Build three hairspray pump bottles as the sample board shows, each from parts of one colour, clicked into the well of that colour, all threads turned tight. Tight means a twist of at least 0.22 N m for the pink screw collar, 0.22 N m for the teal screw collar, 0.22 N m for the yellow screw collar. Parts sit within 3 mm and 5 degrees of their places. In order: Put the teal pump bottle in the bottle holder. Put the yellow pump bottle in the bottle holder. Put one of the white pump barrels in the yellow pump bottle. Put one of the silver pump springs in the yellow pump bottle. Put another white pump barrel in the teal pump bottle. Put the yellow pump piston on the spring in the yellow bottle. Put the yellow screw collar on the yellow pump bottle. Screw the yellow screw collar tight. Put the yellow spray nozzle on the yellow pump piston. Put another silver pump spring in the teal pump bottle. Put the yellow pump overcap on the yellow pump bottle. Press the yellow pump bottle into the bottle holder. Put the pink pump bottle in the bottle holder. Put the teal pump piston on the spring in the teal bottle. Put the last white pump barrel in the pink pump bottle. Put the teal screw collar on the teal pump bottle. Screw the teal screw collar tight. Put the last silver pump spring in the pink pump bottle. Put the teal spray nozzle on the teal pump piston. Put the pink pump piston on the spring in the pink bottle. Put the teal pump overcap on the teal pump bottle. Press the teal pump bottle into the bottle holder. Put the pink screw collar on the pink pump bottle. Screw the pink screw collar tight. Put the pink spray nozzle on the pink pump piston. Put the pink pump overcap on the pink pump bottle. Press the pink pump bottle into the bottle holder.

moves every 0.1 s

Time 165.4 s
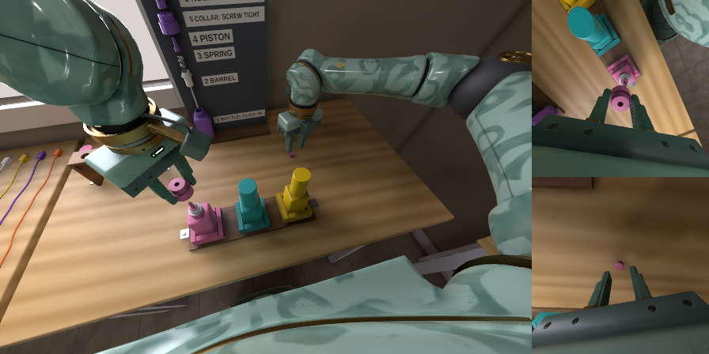C555 R523600347500600500587500549033e588535318 L462567289500600500447500415035e405481257

hold
hold
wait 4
L503502495
L505504491
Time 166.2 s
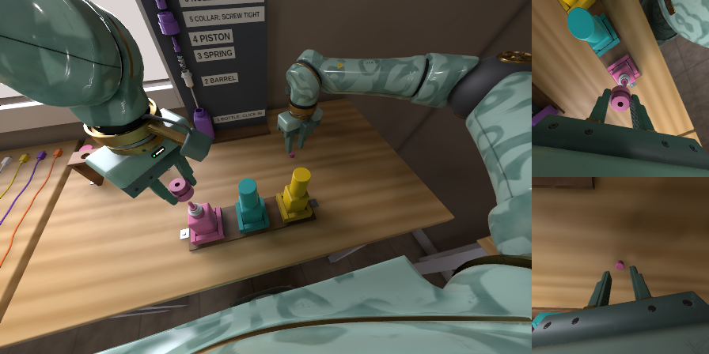C555 R522600347500600500587500549033e588535318 L463568288500600500447500415035e406481258

L505504491
L504504495
L502509497
L500514499
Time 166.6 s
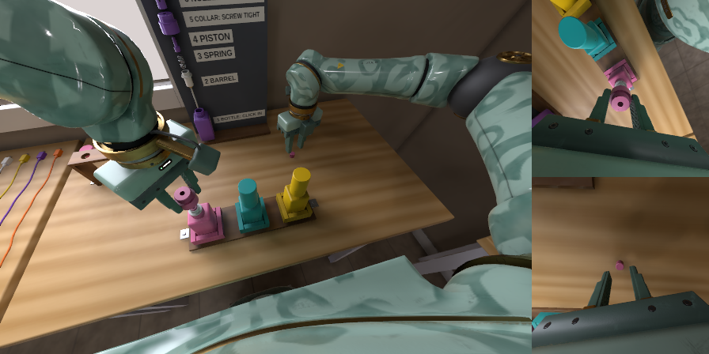C555 R522600347500600500587500549033e588535318 L464571286500600500447500415035e407481259

L500517500
L500518500
L500516499
L500511499
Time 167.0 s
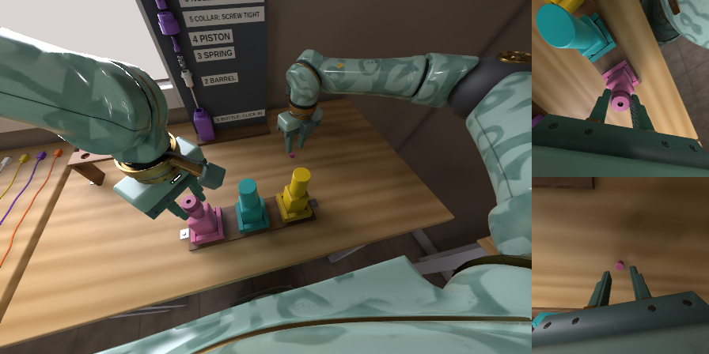C555 R522600347500600500587500549033e588535318 L464578286500600500447500415035e408484263

L500509499
L500507499
L500504498
hold
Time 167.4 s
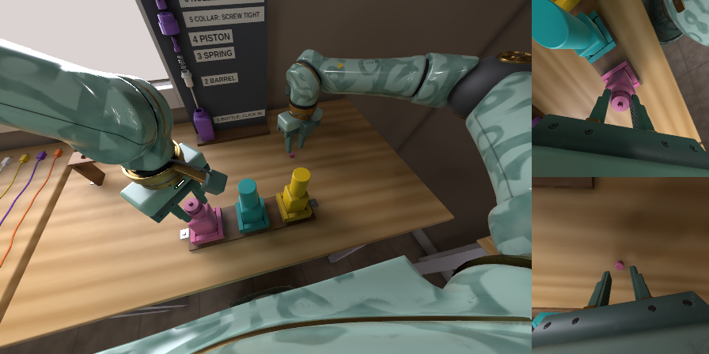C555 R522600347500600500587500549033e588535318 L464581286500600501447500415035e409485264

hold
L500504499499523500500
L500505500500547500500
L500505500500556500500
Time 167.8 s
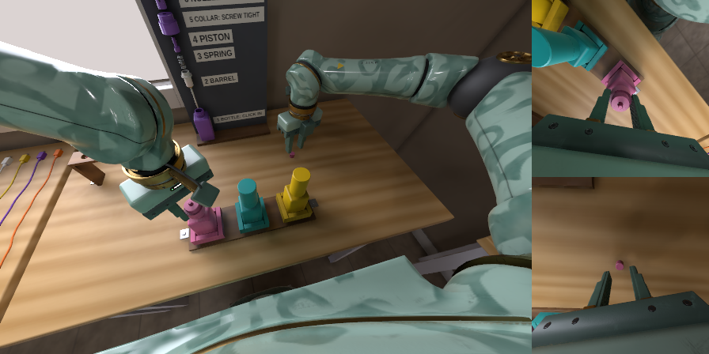C555 R522600347500600500587500549033e588535318 L464581286500600500422500438035e405489266

L500505499500557500500
L500505499500557500500
L500505499500557501500
L500505499500557501500
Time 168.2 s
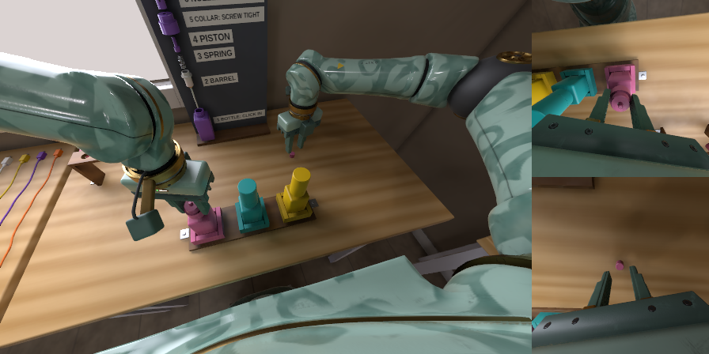C555 R522600347500600500587500549033e588535318 L465581286500600500402500518035e400499269

L500505499501557500500
L500505499501558500500
L500505499500557501500
L499505499500557501500
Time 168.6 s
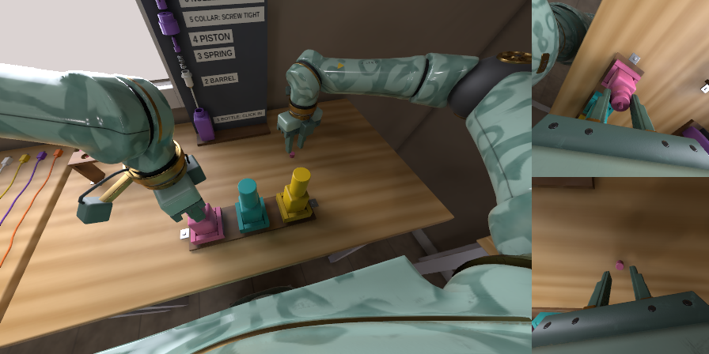C555 R522600347500600500587500549033e588535318 L465581286500600500450500586035e396508271

L499505499500557500500
L499505499501557500500
L499505499501558500500e497529505
L499505499501558501500
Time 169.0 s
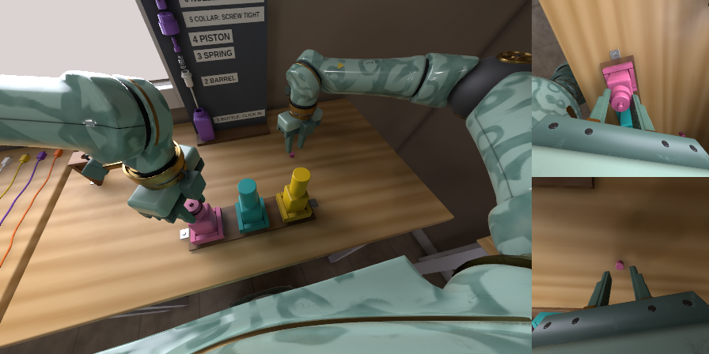C555 R522600347500600500587500549033e588535318 L465581286500600500532500595035e394518273

L499505500501557500500
L499505500501557500500
L498505500501557500500
L498505500501557500500e498528501
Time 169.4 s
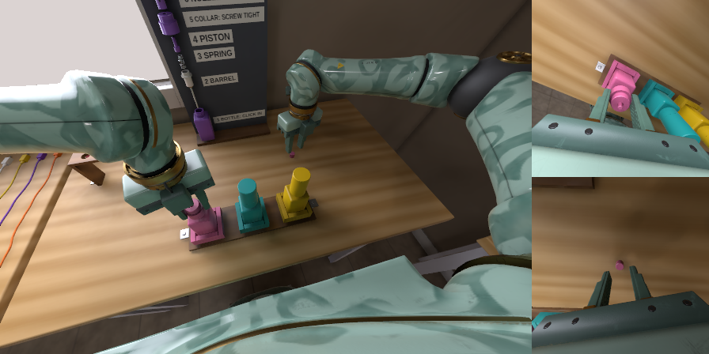C555 R522600347500600500587500549033e588535318 L465581286500600500593500538035e393527274

L499505499501558500500e499529501
L499505499501557500500e501528501
L499505499500557500500e502527501
L499505499500557500500e502527500
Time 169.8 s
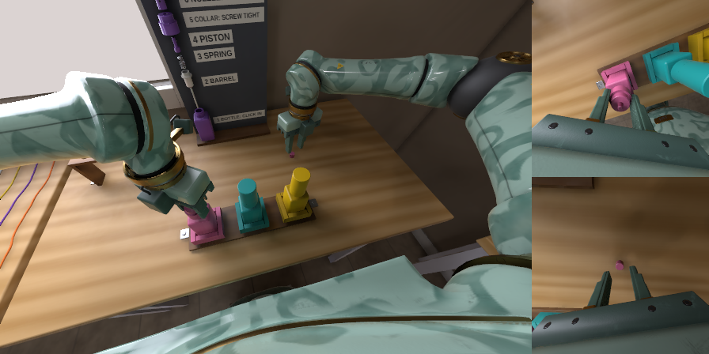C555 R522600347500600500587500549033e588535318 L465581286500600500589500454035e394537275

L499505499500557500500e503527500
L499505499500557500500e504527500
L499505499500557500500e504524499
L499505499500558500500e503518498
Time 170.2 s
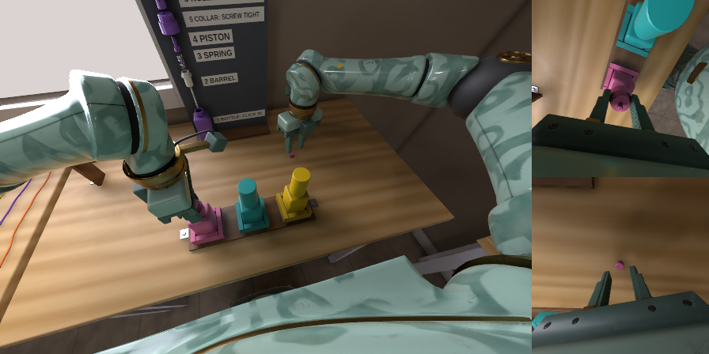C555 R522600347500600500587500549033e588535318 L465581286500600500524500403035e396546275

L499505499500558500500e504519498
L499505499500557500500e506523499
L499505499500553500500e507523499
L499504499500533500500
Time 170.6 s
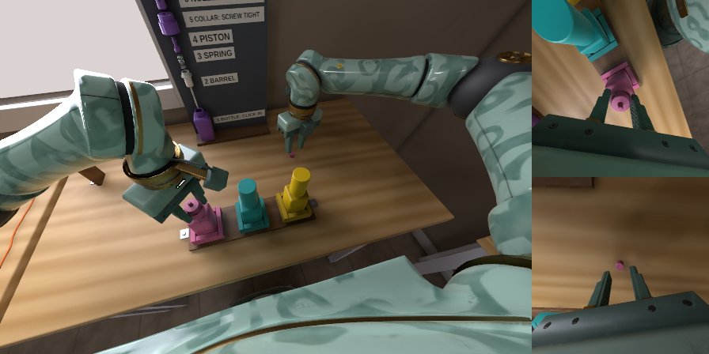C555 R522600347500600500587500549033e588535318 L465581286500600500444500417035e398553275

L499502499500512500513
hold
hold
hold
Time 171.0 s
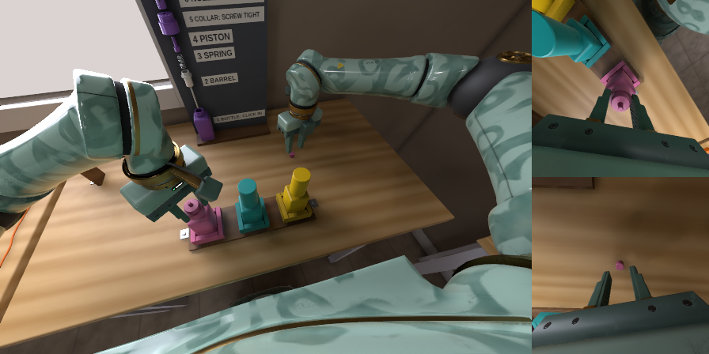C555 R522600347500600500587500549033e588535318 L465581286501600500436500423035e398554275

hold
hold
L500500500500497500500
L500499500500477500500
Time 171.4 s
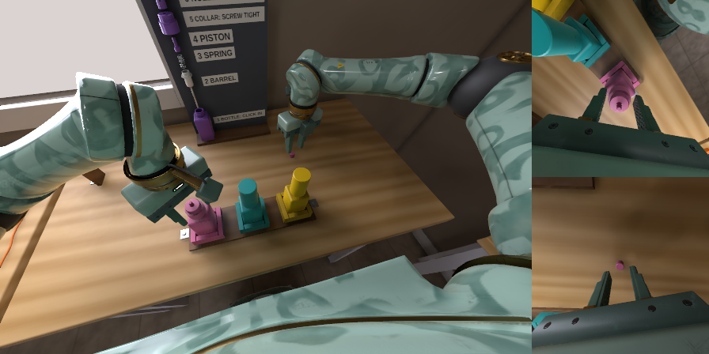C555 R522600347500600500587500549033e588535318 L465582286500600500437500422048e398554275

L500499499500455500500
L500499499500445500500
L500499500500444500500e494480500
L500499500500443500500
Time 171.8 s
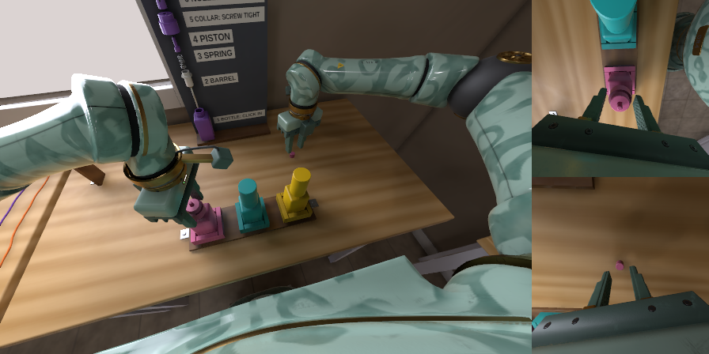C555 R522600347500600500587500549033e588535318 L465582286500600500508500400048e396546275

L500499499499444500500
L500499499500444499500
L501499500500444499500e496481498
L501499500500443499500
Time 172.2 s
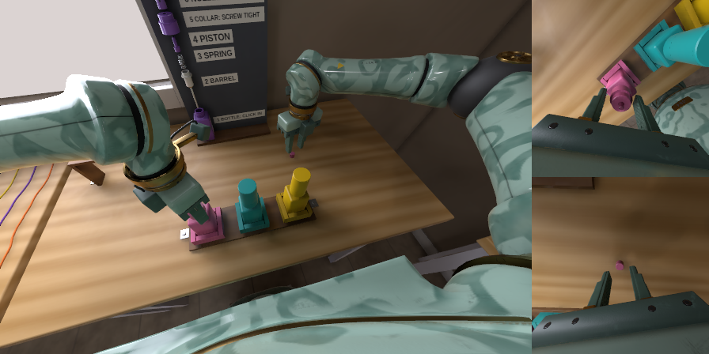C555 R522600347500600500587500549033e588535318 L465582286500600500581500441048e394536275

L500499500499444500500
L500499499499444500500
L500499499500443500500
L500499499500444500500e500481498
